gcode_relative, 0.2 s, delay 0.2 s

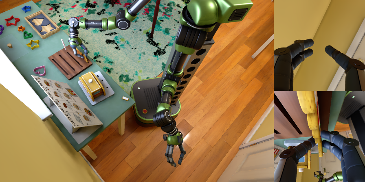R 616 -186 825, -33 51 -80, -84 -54 0, 3, tips 0 -10 145, 12 11 146, -12 10 147. L 207 695 969, 14 92 -36, -93 0 -36, 24, tips 0 21 145, 12 -20 147, -12 -20 147. Base. Camera 493 748 1927, -17 -45 -88, -97 22 7

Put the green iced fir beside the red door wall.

T1 G91 G1 X-0.2 Y0.4 Z14.1 A0.0 B0.0 C0.0 S0.0
T2 G91 G1 X0.0 Y0.0 Z0.0 A0.0 B0.0 C0.0 S23.4
